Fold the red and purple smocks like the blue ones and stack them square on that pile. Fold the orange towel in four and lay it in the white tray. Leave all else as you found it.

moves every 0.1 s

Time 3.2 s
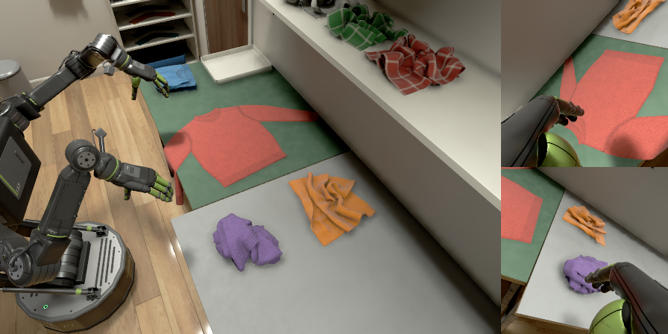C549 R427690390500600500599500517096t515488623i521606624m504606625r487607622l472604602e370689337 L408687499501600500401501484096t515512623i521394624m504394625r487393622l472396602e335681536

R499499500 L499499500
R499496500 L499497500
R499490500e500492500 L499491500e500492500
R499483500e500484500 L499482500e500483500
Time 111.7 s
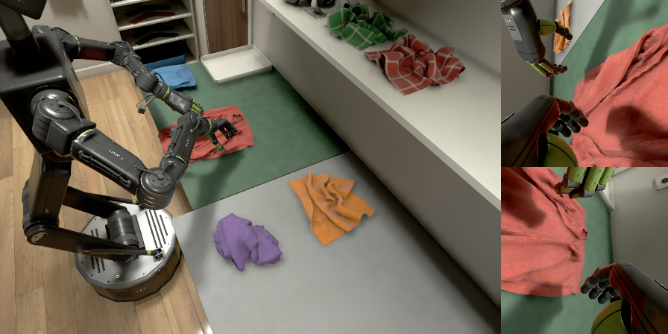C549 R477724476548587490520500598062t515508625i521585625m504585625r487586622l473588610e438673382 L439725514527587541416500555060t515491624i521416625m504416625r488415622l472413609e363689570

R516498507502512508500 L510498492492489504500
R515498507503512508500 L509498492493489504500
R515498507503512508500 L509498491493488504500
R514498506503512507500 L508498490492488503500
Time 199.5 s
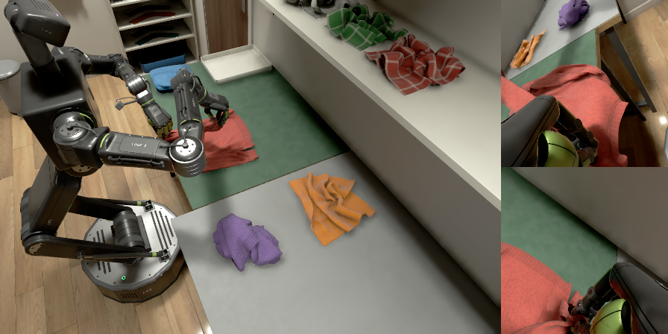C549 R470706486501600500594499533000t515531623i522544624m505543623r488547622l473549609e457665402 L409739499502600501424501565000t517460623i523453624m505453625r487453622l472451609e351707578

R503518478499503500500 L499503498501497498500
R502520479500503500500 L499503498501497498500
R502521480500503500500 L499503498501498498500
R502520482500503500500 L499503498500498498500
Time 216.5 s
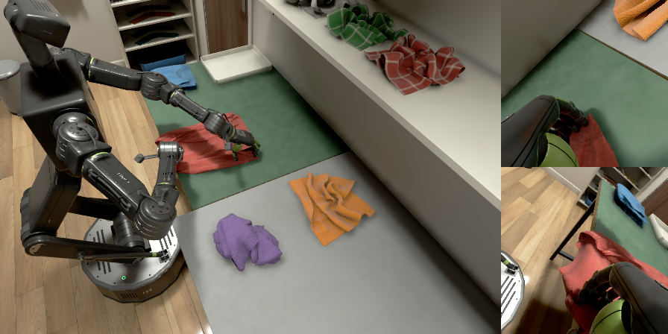C549 R424744460500600500474500597039t515520624i521575625m504574625r488575622l473577609e439681364 L496745477502600501405502468062t515492624i521415626m504415625r487415622l472412609e409688514

Lm500499500
Lt501499500
Rt500504500i500496500m500496500r500494500l500495500 Lt501494500i500504500m500505500r500505500l500505500
hold
Ri500496500m500496500r500494500l500495500 Li500505500r500505500l500504500
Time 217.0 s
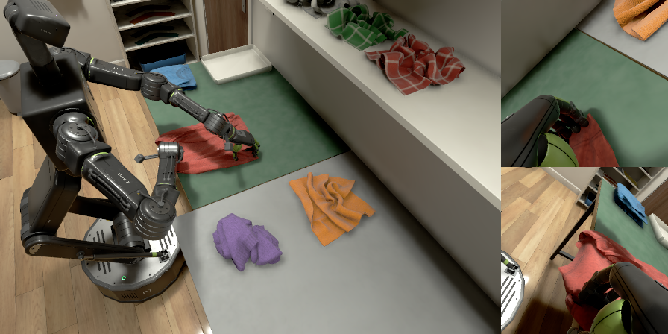C549 R424744460500600500474500597034t515523624i521572625m504571625r488571622l472573609e439681364 L496745477502600501405502468059t514491624i521417626m504417625r487418622l472417609e409688514

Rt500503500i500496500m500496500r500494500l500495500 Li500505500m500505500r500505500l500504500
Rt500503500i500496500m500496500r500494500l500495500 Li500505500m500505500r500505500l500504500
Rt500503500i500496500m500496500r500494500l500495500 Lt501494500i500505500m500505500r500505500l500504500
Rt500503500i500496500m500496500r500494500l500495500 Lt501499500i500505500m500505500r500505500l500504500
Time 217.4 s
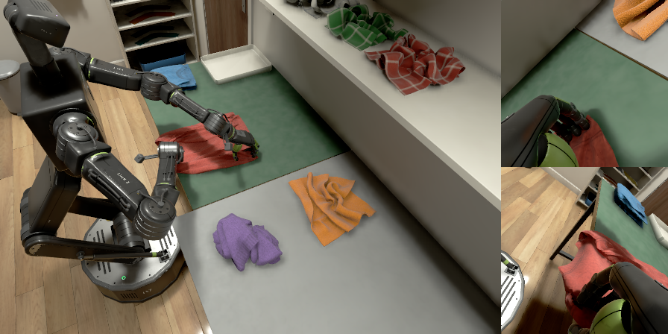C549 R424744460500600500474500597026t515526624i521567625m504567625r488563622l472567609e439681364 L496745477502600501405502468053t514490624i521421626m504422625r487424622l472421609e409688514

Rt500503500i500496500m500496500r500494500l500495500 Li500506500m500505500r500505500l500504500
Rt500504500i500496500m500496500r500494500l500495500 Li500506500m500505500r500505500l500504500
Rt500504500i500496500m500496500r500494499l500495500 Li500506500m500505500r500505500l500505500
Rt500504500i500496500m500496500r500494499l500494500 Li500507500m500505500r500505500l500505500
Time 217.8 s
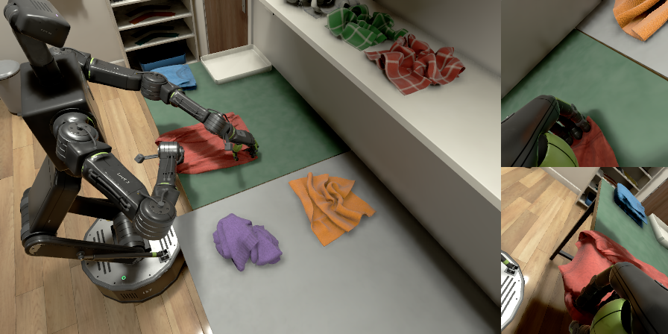C549 R424744460500600500474500597017t515530624i521562625m504562625r488556622l472561609e439681364 L496745477502600501405502468049t514491624i521425626m504428625r488430622l472427609e409688514

Rt500504500i500495500m500496500r500494500l500494500 Li500507499m500505500r500505500l500505500
Rt499504500i500495500m500496500l500494500 Li500508499m500505500r500505500l500505500
Rt499504500i500495500m500496500r500495500l501494500 Li500503499m500505500r500505500l500505500
Rt500504500i500495500m500496500l501494500 Lm500505500r500505500l500506500
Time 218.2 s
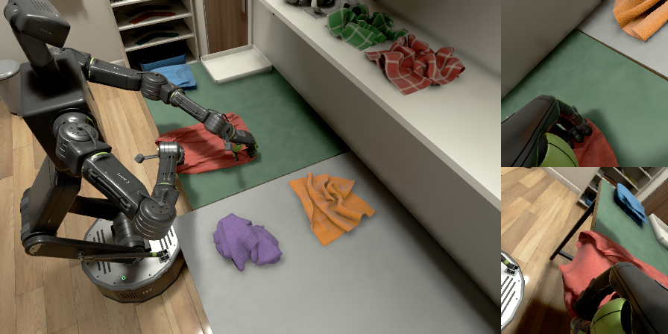C549 R424744460500600500474500597007t515535624i521556625m504557625r488550622l472554610e439681364 L496745477502600501405502468043t514491624i521432625m504434626r488437622l472433609e409688514

Rt500504500i500495500m500495500 Lm500506500r500505500l500506500
Rt500505500i500495500m500495500 Lr500505500l501506500
Rt500505500i500494499m500495500 Lm500506499r500505500l501506500
Rt500506500i500494499m500495500 Lt501490500i500501500m500502499r500498500l500498500
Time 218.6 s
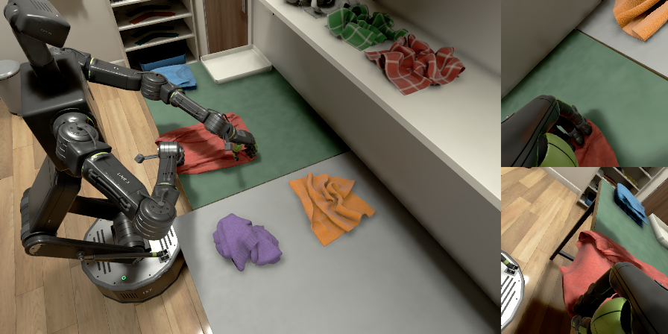C549 R424744460500600500474500597000t515537625i521552626m504552626r488547622l473549609e439681364 L496745477502600501405502468042t515491624i521431625m504437626r487443622l473441609e409688514

Rm500494499 Lt501480498i500507499m501504498l500497500
Rt501513496i499491497m500496498 Lt502470495i499512497m501505497r500497500
Rt502524491i498487495m500494496 Lt503470494i499514497m500508498r500501500l500501500
R499500501t504532486i498483493m501492495 Lt502479494i499511497m500508498r500504500l500504500
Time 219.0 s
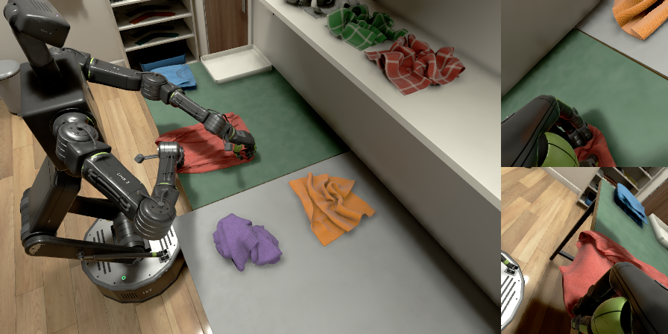C549 R424744460500600500474500597000t514537626i520550625m504550626r488547622l473549609e439681364 L496746477502600501405502468008t516466621i520442623m504444623r487440622l472438609e409688514

Lt501489497i500508498m500507499r500506500l500506500
Lt501492498i500508498m500507499r500506500l500506500
Lm500507499r500505500l500505500
Lt501489497i500509498m500507499r500505500l500505500
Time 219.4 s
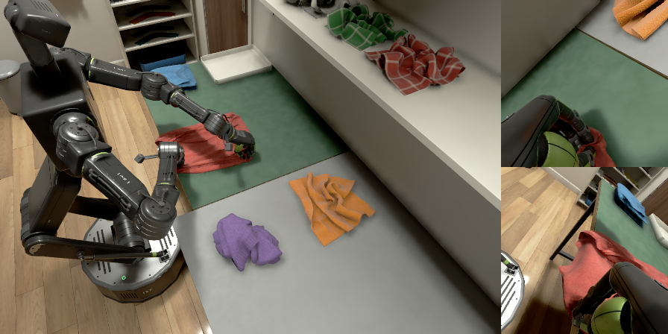C549 R424744460500600500474500597000t515540625i520545624m505551626r488547622l473549609e439681364 L496746477502600501405502468000t517461620i520445623m504450623r487447622l472445610e409688514

Lt501488496i500510497m501507498r500505500l500505500
Lt501487495i499511497m501508498r500505500l500504500
Lt501485494i499512496m501508497
Li499512496m500509497
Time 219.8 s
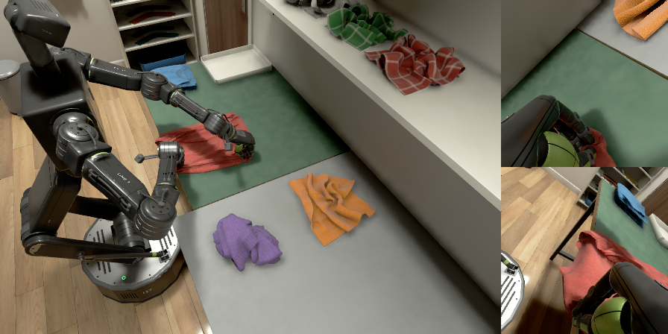C549 R424744460500600500474500597000t514540625i521546624m505551626r488547622l473549609e439681364 L496745477502600501405502468000t517462621i520447624m504452625r487453622l472450610e409688514

Lt501484494i500513496
Lt501483494m501508497
Lt501482493i499514495
Lt500481493
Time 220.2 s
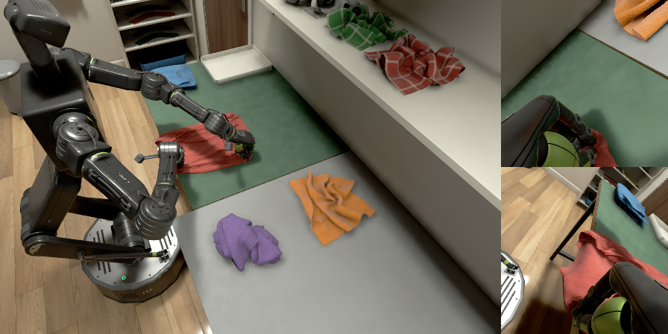C549 R424744460500600500474500597000t514540625i521546624m505551626r488547622l473549609e439681364 L496745477502600501405503468000t517462622i522448625m503454625r487453622l472451610e409688514

Li498514494
Lt501480492
Li499515494
hold
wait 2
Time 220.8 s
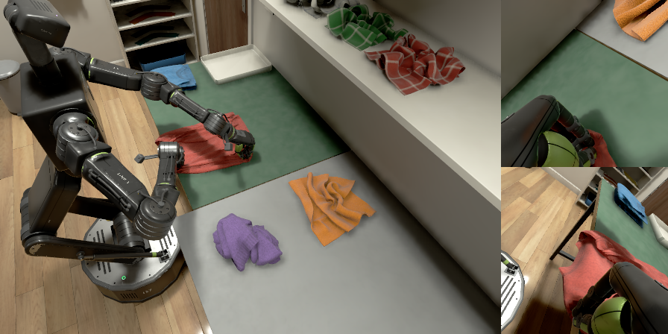C549 R424744460500600500474500597000t514540625i521546624m505551626r488547622l473549609e439681364 L496745477502600501405502468000t517462623i518448626m504454625r487453622l472451610e409688514

Lt501480492
R499498501 L498501502
R499497501 L497498502
R499495501500500501500 L497493502
R499492502499500501500 L496487502500500501500
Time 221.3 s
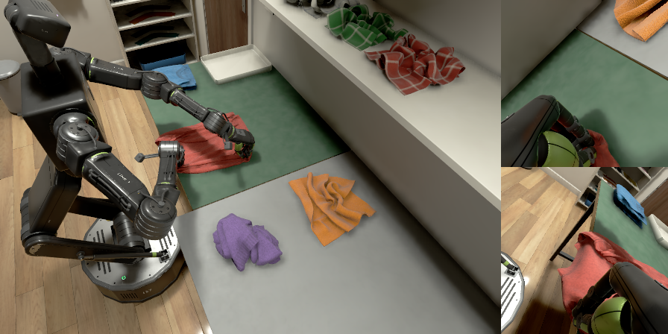C549 R424743461499600500474500597000t514540625i521546624m505551626r488547622l473549609e439680365 L495743477502600501405502468000t517462623i518448626m504454625r487453622l472451610e409687515

R499490503499500501500t504528487 L495483501
R498489503 L495482501499500501500
R499490502499500501500 L496482501
R499492502499500501500 L496484501e503490504
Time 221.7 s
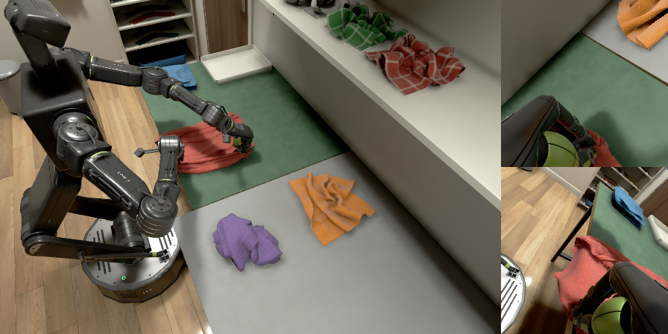C549 R424739461498600499474501597000t513541625i521546624m505552627r488547622l473549609e440679365 L494736477500600500405500468000t517462623i518448626m504454625r487453622l472451610e409685518

R499493503500500501500 L497487502e503486505
R499494502 L498490502e503489502
R499496501 L498492501e502493500
R499497501 L497496500500500501500
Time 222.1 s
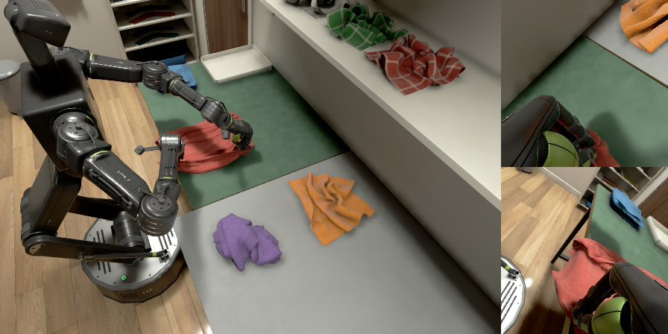C549 R424737462497600499474500597000t513541625i521546624m505552627r488547622l473549609e440678366 L493733478500600500405500468000t517462623i518448626m504454625r487453622l472451610e410680520

L498498500
hold
hold
hold
hold
L499498501
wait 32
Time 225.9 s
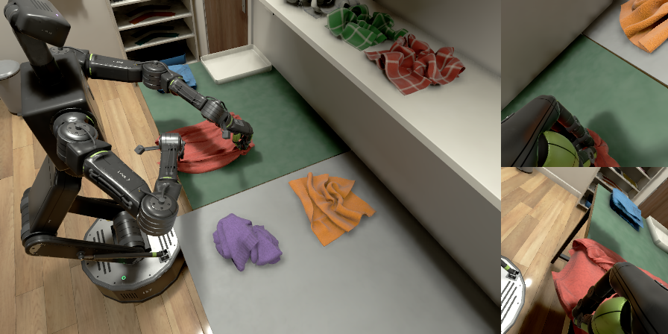C549 R424737462497600499474500597000t513541625i521546624m505552627r488547622l473549609e440678366 L493733478499600500405500468000t517462623i518448626m504454625r487453622l472451610e410680520

R498498501 L497491503
R498496503499500501500 L496482505
R497493505 L493473508
R497492506499500501500 L491468511e501481517
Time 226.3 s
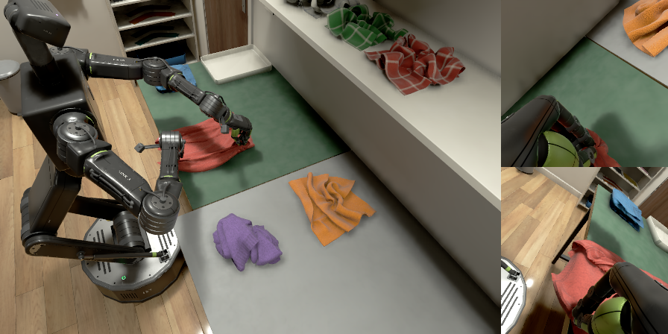C549 R424736463496600498474501597000t513541625i521546624m505552627r488547622l473549609e441678367 L492726480500600500405500468000t517462623i518448626m504454625r487453622l472451610e411677524

R497493506e505496505 L490466513500499500500e500474519
R497494506500501501500 L489467513e499478517
R496494506 L489469513e497484517
R497494506 L489472514e497479517
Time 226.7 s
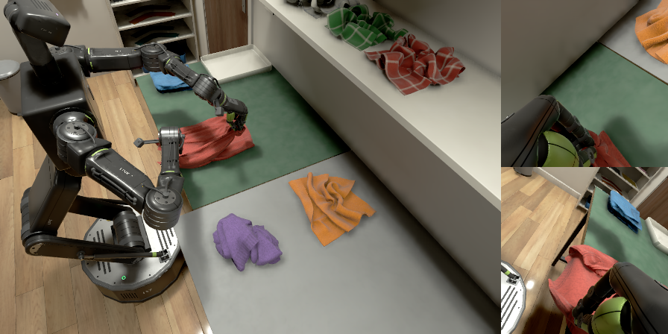C549 R423733466495600498475501597000t513541624i521546624m505553627r488547622l473549609e443677370 L488712485500600500406500467000t517462623i518448626m504454625r487453622l472451610e410668533

R497495506499501500500 L488474515e495476518
R496496506 L487476515e494482518
R496497506500501500500 L486480516500499500500e493488518
R496497506 L486484516
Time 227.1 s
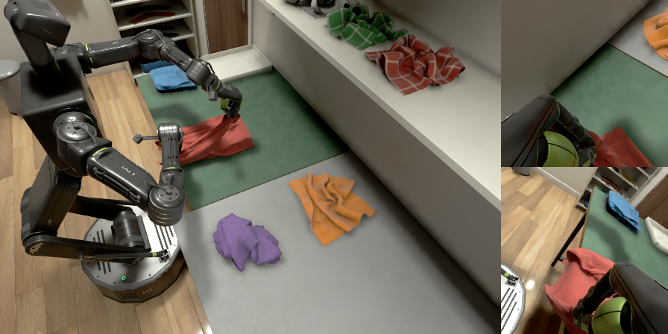C549 R422732468494600497476501597000t513541624i521546624m505553627r488547622l473549609e445678373 L483702492500600500406501466000t517462623i518448626m504454625r487453622l472451610e407659541

R496497506500501500500 L486487516
R497498506 L486491517
R497499506500501500500 L484496518499499501500
R496500507500502500500 L483498518
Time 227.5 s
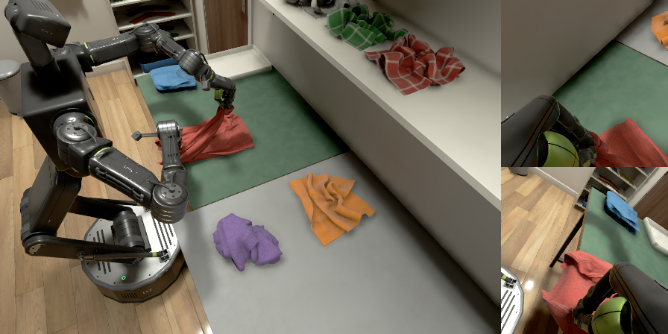C549 R421731471494600497478501597000t513541624i521546624m505553627r488547622l473549609e447678375 L477698499500600500406500466000t517462623i518448626m504454625r487453622l472451610e403658550

R495501507500502499500 L482499519500498500500
R495502507500502499500 L481500521500498500500
R495503507501503499500 L479500522500498500500e486498521
R496504508501503498500 L478500523500497501500
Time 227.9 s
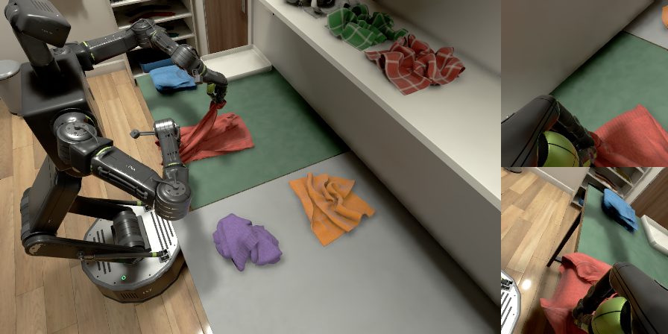C549 R420732474495600498481501598000t513541624i521546624m505553627r488547622l473549609e448681378 L469699508501600500407500463000t517462623i518448626m504454625r487453622l472451610e397659560

R495504507500503498500 L478500523500496501500t501480492
R495504507500503498500 L478501523500496500500
R496505507501503498500 L478501524500497500500
R496505506501504498500 L478501523500497501500i501516493
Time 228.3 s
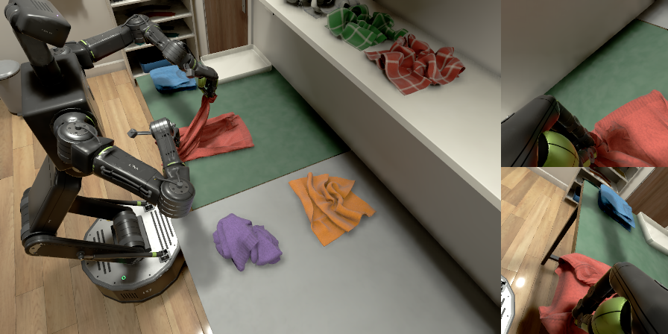C549 R418735477498600499486501599000t513541624i521546624m505553627r488547622l473549609e449684382 L459699519500600500409500458000t517461623i518448626m504454625r487453622l472451610e390660569

R496504505501504498500 L479501522500496501500
R496503505501503498500 L480501521500496500500
R497504504501503498500 L481503520500497500500
R498504503501503498500 L482505519500497500500e482499513
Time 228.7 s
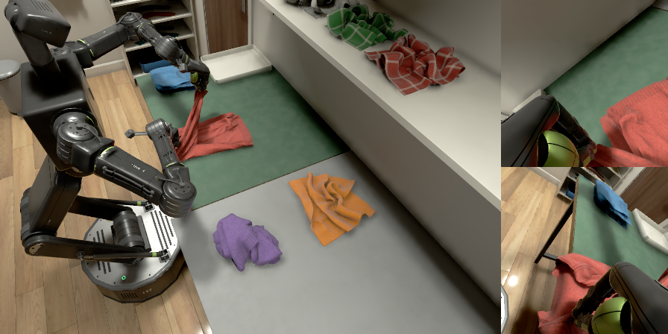C549 R417737479500600501491499600000t513541624i521546624m505553627r488548622l473549609e449687384 L451701528500600500412500453000t519456621i517450625m504455625r487453622l472451610e381661577

R497503502500503499500 L483508519500497500500e482500512
R497503502500503499500 L484510518500497500500e482506512
R498503502501503498500 L484515518500496501500
R498504502501503498500 L484518517500496501500i503515494e483515509
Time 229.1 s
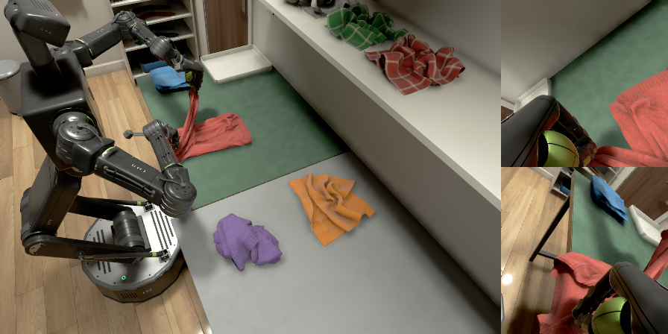C549 R417738480503600501496499600000t513541624i521546624m505553627r488548622l473549609e448690386 L444706536500600500414500448000t520456621i517448625m504457624r487453622l472451610e373663582

R498504501501503498500 L485521516500497500500e482517509
R498503501501503498500 L486521516501497500500
R498502501501502498500 L487521513501497500500
R499502500501502498500 L489518511500498500500
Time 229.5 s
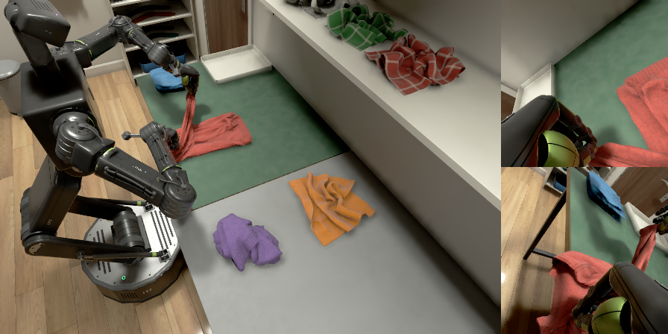C549 R416740481505600503500497600000t513541624i521546624m505553627r488548622l473549609e448693387 L438715543500600500417500444000t520456621i522448626m504459623r487453622l472451610e365669586

L491514509500498500500
R499501499 L494509506
R499500500500501500500 L497504502
hold
